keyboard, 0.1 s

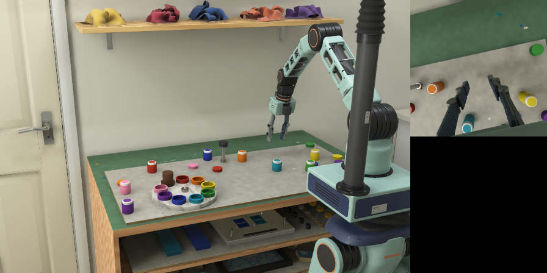R 310 642 1918, -9 98 19, 92 0 40, 54. Base. Camera 1607, 0 32 95, 100 0 0

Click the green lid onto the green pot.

> d20 f3 w14 e2
